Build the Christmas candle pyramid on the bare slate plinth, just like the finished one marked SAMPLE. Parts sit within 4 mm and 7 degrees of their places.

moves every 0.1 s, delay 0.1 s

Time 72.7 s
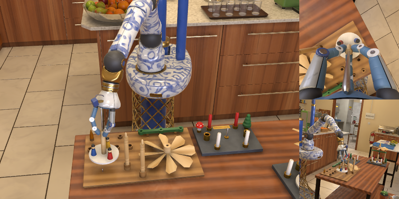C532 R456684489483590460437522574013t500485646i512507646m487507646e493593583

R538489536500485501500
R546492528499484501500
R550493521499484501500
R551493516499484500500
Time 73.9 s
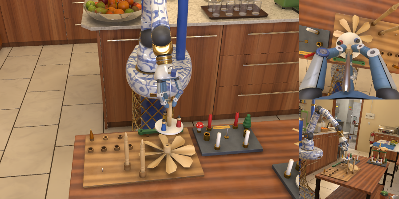C532 R518673515514588456403522513013t500485646i512507646m487507646e500576613

R553493508502483499500e503502495
R554494508503484500500
R553495508503484501500
R553496508503485501500
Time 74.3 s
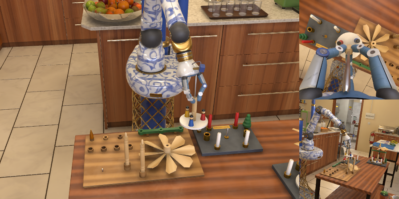C532 R541670519525590463403523490012t500485646i512507646m487507646e503577611

R553497508503485501500i473482479m527486481
R551502508502486501500
R547508507501487501500
R536517505500489500500
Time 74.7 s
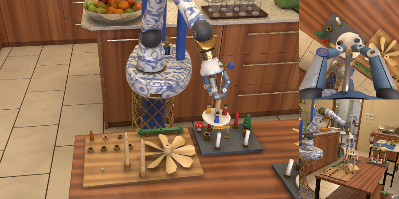C532 R564669523530592473407521469012t500485646i512507646m487507646e509580606

R523523503500492500500
R511521502499495499500
R505515502499496499500
R501507501
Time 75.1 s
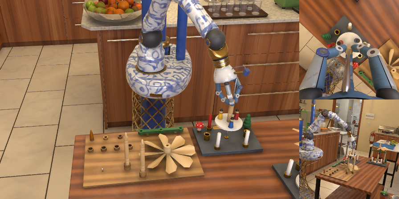C532 R576678525532592477412521458012t500485646i512507646m488507646e514584599

hold
R499500500
hold
R499500500
R498502500500497499500
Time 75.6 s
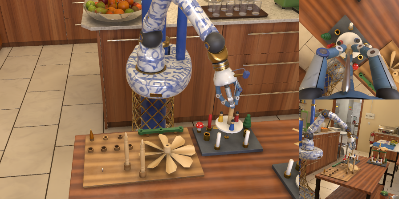C532 R576680525533592478413521456012t500485646i512507646m488507646e514584598

R498504501500494499500
R498506501500495499500
R498508501500496499500
R498511501
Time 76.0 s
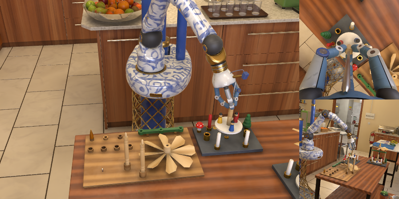C532 R575682526535591479416522451012t500485646i512507646m488507646e512585597

R499512500
R500513500
R500513500t501523486i473482478m526487481
R500513500
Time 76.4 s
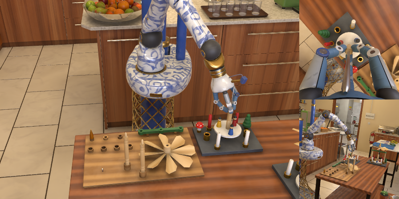C532 R575688526536591480417522449012t500485646i512507646m488507646e512587594

R500513501
R500513501
R500512500
R500508500
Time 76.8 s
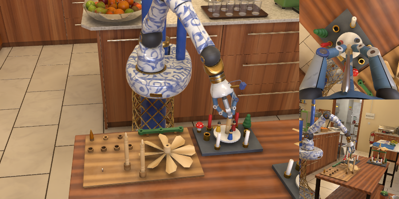C532 R575693526536591480417522449012t500485646i512507646m488507646e513589592

R499505500
hold
R500500500
hold
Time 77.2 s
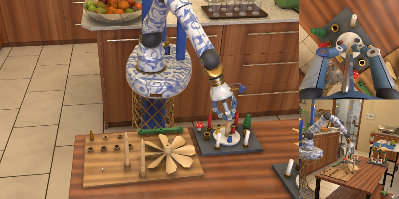C532 R575696526536591480417522449012t500485646i512507646m488507646e513590590

hold
Rt500512494i485490491m514493493
Rt500500499i499500500m501500500
R499500500t500499500i501500500m499500500
Rt500499500i501501500m498501500
Rt500499500i501501500
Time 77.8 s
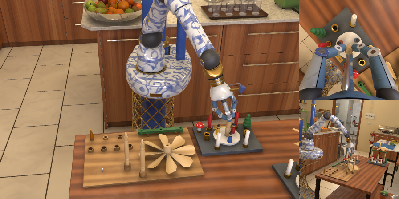C532 R575696526536591480417522449016t500483647i514507647m487508646e513590590

Rt500498499i502501499m498502499
Rt500494499i506504499m494503500
Rt500494500
Rt500496500
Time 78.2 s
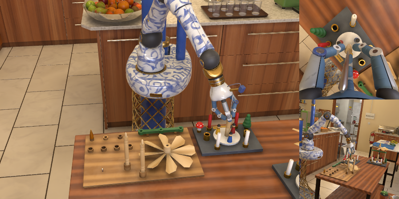C532 R575696526536591480417522449024t500479646i517509646m483510646e513590590

R500499500t500498501i503502501m496502501
R498494501t500493500i507504500m493504500
R495487503t500490500i509505500m491506500
R492479505m492505500
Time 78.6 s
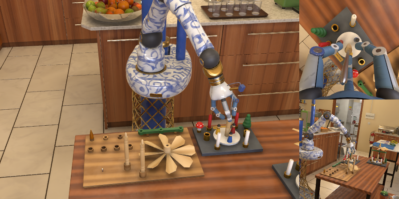C532 R574694526536591480417522449037t500473647i523513647m477513646e513589591

R489473506
R487470507
R486469507500501500500
R480471504501503500500
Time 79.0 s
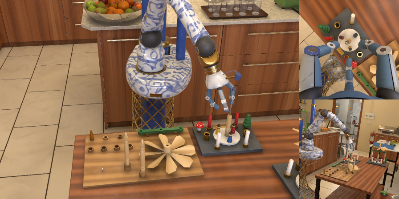C532 R569682529536591480417522449051t500466646i529517646m471517646e509584598

R472475499501506500500
R461481491500510499500
R453487483500513498500
R450493478499514497500
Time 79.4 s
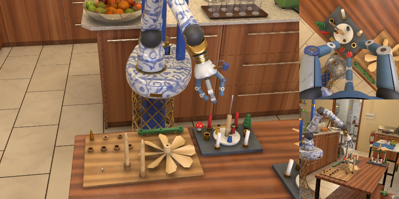C532 R555672526535590475412523459051t500466646i529517646m471517646e504579607

R450497475498516497500
R450498475497517498500
R451499475498518500500
R452500474499518501500
